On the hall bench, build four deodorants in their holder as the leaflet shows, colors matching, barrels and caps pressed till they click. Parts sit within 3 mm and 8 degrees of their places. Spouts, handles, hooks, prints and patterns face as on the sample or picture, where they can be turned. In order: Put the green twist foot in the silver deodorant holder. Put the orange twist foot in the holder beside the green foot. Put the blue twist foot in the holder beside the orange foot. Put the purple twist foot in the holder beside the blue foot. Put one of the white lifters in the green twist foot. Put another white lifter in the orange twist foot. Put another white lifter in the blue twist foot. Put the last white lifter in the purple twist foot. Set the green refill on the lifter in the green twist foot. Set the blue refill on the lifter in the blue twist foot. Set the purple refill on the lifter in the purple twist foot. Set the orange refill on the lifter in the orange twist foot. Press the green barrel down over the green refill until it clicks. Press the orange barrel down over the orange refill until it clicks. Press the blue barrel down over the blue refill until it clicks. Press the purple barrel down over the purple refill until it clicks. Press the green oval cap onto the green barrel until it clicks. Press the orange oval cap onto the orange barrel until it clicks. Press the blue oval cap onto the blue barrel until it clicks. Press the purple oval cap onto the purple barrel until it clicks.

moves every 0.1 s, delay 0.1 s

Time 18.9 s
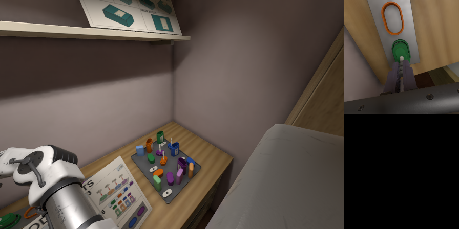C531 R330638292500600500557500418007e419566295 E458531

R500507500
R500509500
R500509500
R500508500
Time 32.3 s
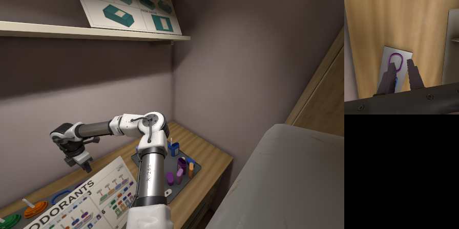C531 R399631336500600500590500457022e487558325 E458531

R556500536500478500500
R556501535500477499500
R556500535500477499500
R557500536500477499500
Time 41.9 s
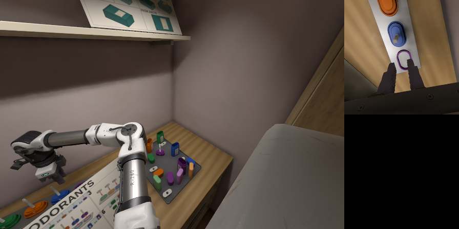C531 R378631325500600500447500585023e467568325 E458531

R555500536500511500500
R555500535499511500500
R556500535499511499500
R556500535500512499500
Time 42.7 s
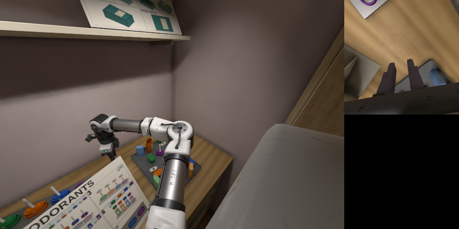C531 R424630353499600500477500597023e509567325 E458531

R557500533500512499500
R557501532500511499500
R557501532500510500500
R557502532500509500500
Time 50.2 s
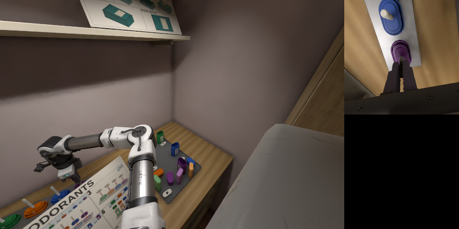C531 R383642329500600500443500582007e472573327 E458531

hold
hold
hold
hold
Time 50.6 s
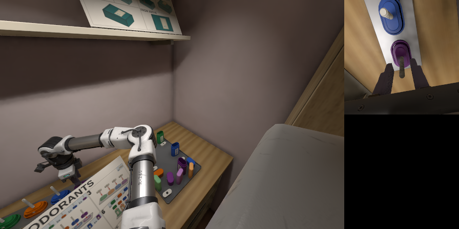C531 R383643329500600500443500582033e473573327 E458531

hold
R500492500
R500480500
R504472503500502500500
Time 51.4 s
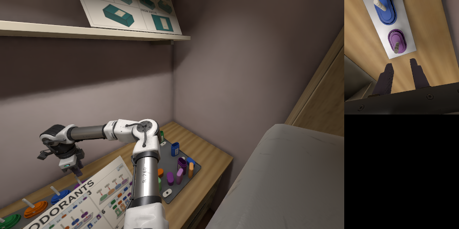C531 R390631335500600501455500590033e478566327 E458531

R554500540499541500500
R556500536499546500500
R558500532500549500500
R559500525500550500500
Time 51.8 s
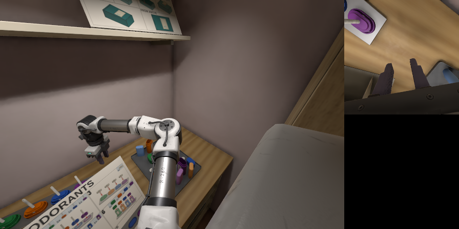C531 R413630350500600500515500599033e496565326 E458531

R559500517500551500500
R559500510500551500500
R559500503500551500500
R559500495500551500500
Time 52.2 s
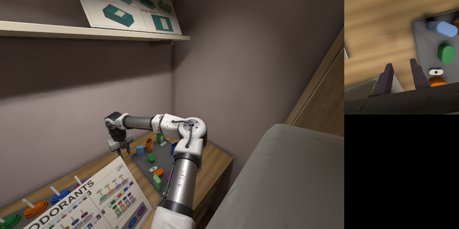C531 R437630357499600500577500564033e516561321 E458531

R558500488499551500500
R557500480499551500500
R557500473499551500500e549497464
R555502466500550500500e549500459
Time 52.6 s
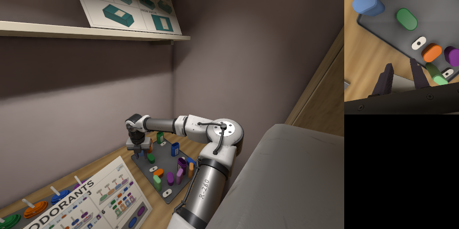C531 R461630350500600500600500495033e536555309 E458531

R553505461500547500500e545497454
R550508457499543499500e544505452
R546510454499538500500e540509450
R539511458499529500500
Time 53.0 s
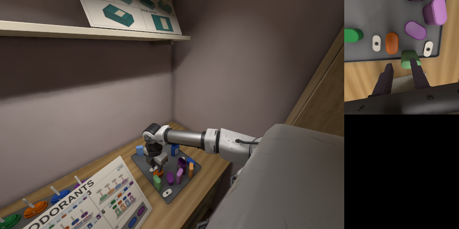C531 R483632334500600501576500435033e556555290 E458531

R530509467499518500500
R518506480499508500500
R507503491
hold
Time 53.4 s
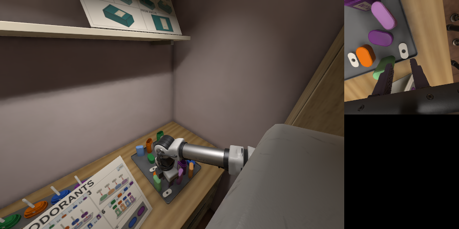C531 R494636322500600500559500419033e566556274 E458531

R500500500500500499500
hold
R500500500500500500500
R501508500
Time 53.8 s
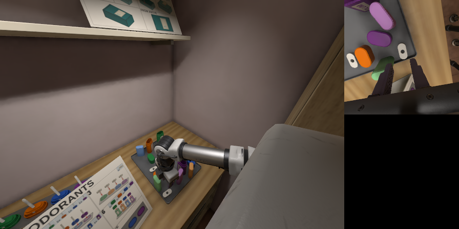C531 R494636322500600500559500419033e566555273 E458531

R503522500500501500500
R503537500500502500500
R502547500
R500545500500501500500
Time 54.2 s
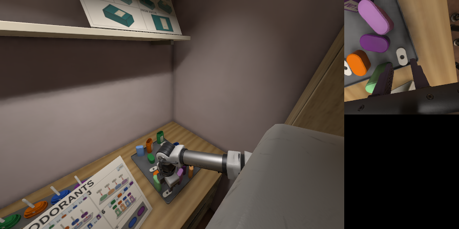C531 R495647322500600500557500418033e567559275 E458531

R500534500
R500519500
R501508500
hold
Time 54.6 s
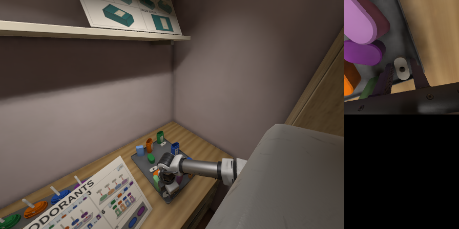C531 R495659321500600500557500418033e567567279 E458531

hold
hold
R500499500500500500486
hold
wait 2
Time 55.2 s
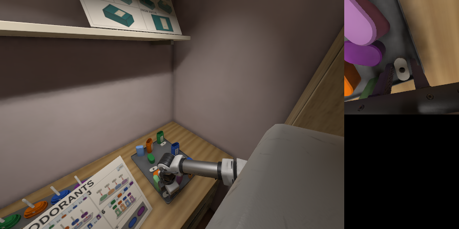C531 R495659322500600500557500418032e567567279 E458531

hold
hold
R500493500
R500479500e501491494
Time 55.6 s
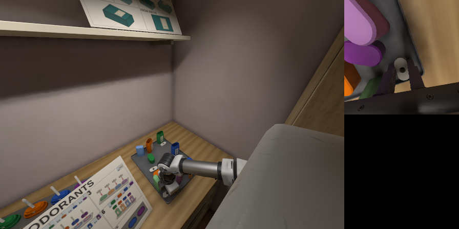C531 R495659321500600500557500418023e567567279 E458531

R499462500e501482490
R499446500e500474486
R495443505e496471491
R490450513
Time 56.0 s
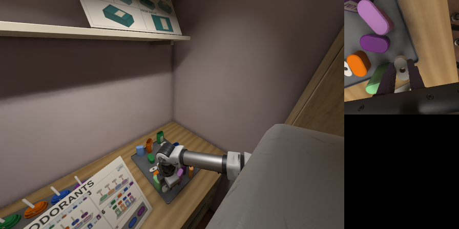C531 R495641322500600500557500418023e567560275 E458531

R479466526
R468482540
R459494548
R453499548
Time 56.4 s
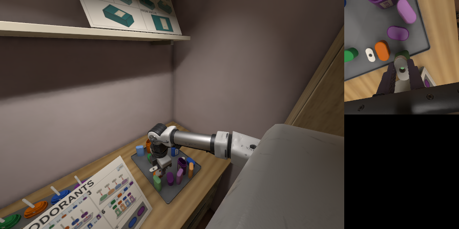C531 R485629334500600499557499418023e560553283 E458531

R448500544
R444500539
R439501532
R435501523e448509538
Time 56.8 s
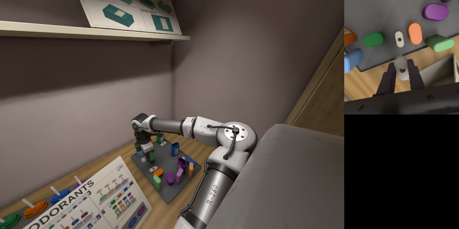C531 R463629352500600499557499418023e542555305 E458531

R433501514
R432501506
R432500498
R432500490
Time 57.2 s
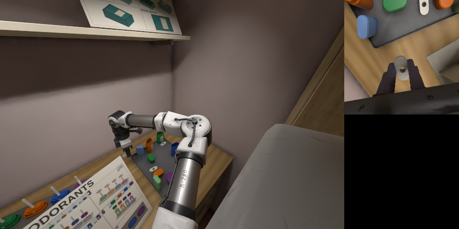C531 R435629357501600499557499418023e519558319 E458531

R433500483
R435501478
R437500474
R438500470
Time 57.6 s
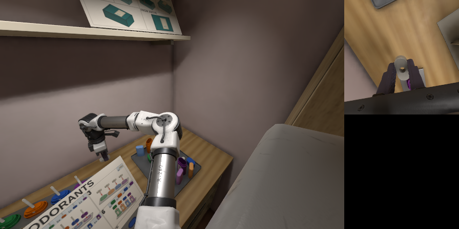C531 R408629350501600500557499418023e496558325 E458531

R439500467
R441500465
R443500463
R444500460
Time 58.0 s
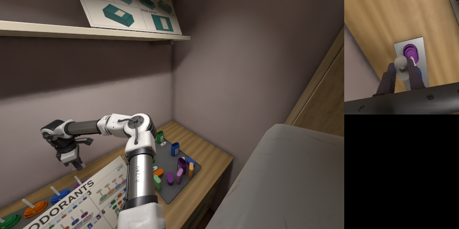C531 R383629336501600500557499418023e473559324 E458531

R445500458
R447500457e451508483
R448500457
R449501456
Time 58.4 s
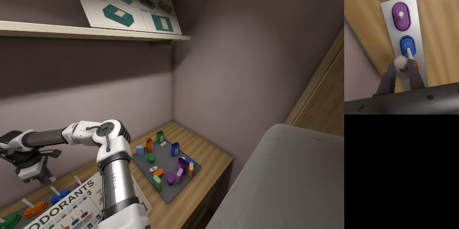C531 R360629318501600500557500418023e452561318 E458531

R449501454
R451502454
R457502459
R467502468
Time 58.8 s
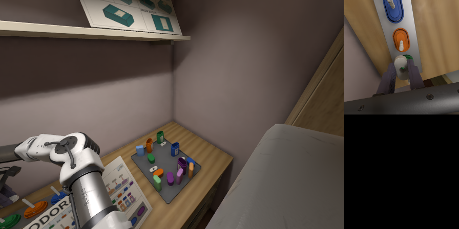C531 R339630300501600500557499418023e430565306 E458531

R479501480500500501500
R491500491
hold
hold
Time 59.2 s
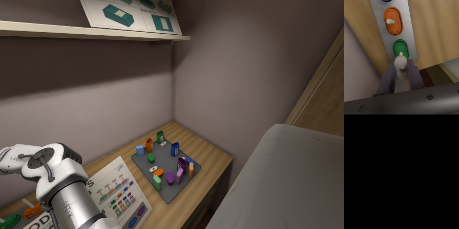C531 R332630292500600500557500418023e421567297 E458531

hold
Re500496499
Re500487496
R500499500e499481493
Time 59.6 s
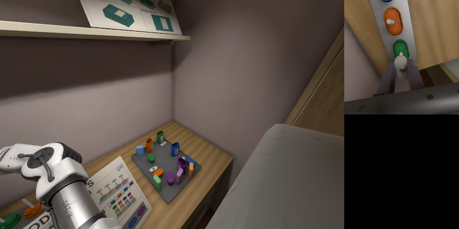C531 R332630292500600500557500418023e421566297 E458531

Re499479491
Re498480489
R499499500e498481488
Re498483488
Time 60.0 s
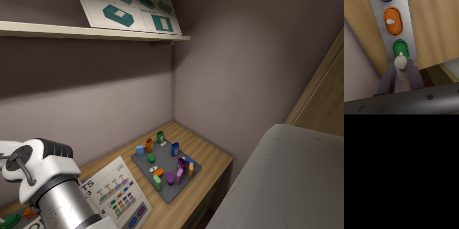C531 R332630292500600500557500418023e421558294 E458531

hold
hold
hold
R500504502
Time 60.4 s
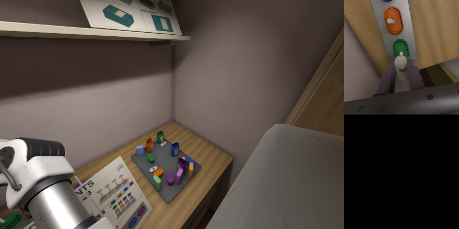C531 R332630293500600500557500418023e420554291 E458531

R500507502500501500500
R499510502e500508503
R500511501500501501500e501509506
R500518500e500512506
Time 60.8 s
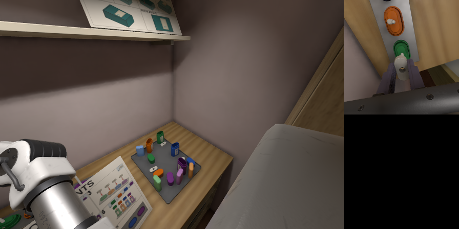C531 R331633293500600500556500417023e419556291 E458531

R500526500
R500531500
R500531500
R500525500
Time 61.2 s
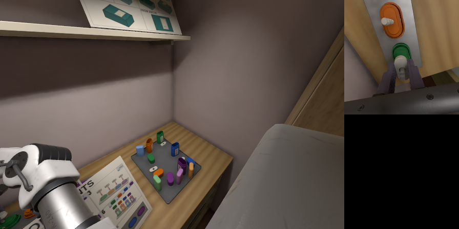C531 R332644293500600500556500417023e419562293 E458531

R500518500
R499509501
R500504500
hold
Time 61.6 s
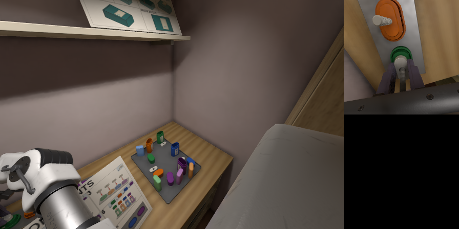C531 R331650293500600500556500417023e418566293 E458531

hold
R500501500500500499540
hold
hold
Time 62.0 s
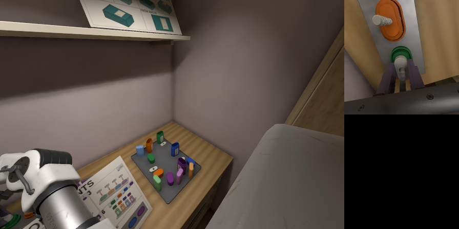C531 R331650293500600500556500417023e418566293 E458531

hold
hold
hold
hold
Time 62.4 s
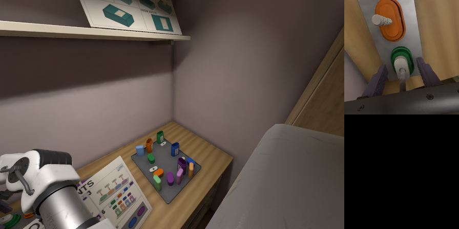C531 R331651293500600500556500417063e418566293 E458531

hold
R500493500
R500480500
R501467500
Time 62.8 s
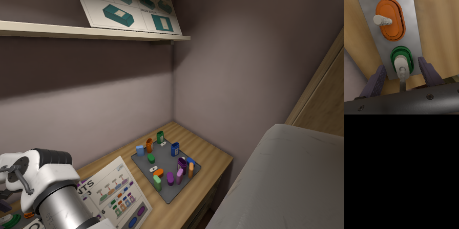C531 R331649293500600500556500417063e418566293 E458531

R501458500
R509461506500499500500
R521472517500496500500
R535485528500493500500e535485530
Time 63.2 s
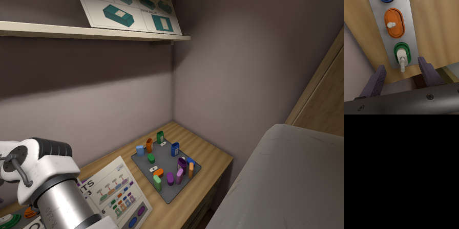C531 R334633295500600500557500418063e421557294 E458531

R546494535500490500500e545489537
R552500539500488500500e550495539
R553501540500486499500e551499535
R553501539499484499500e552506533
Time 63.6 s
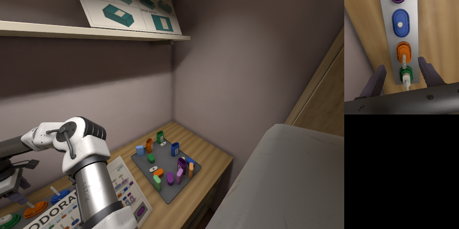C531 R353631309499600501569501427063e438552307 E458531

R554500538499483499500e554507529
R555500538500483500500
R555500538500482500500
R555500537500481499500
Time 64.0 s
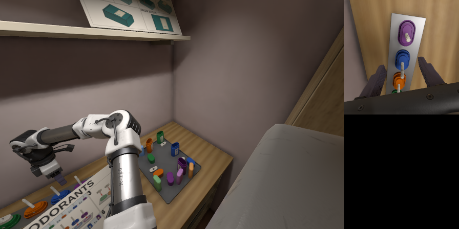C531 R376631325499600500584501446063e461553319 E458531

R555500536500481499500
R556500535500481499500
R557501535500480499500
R558501533500480500500
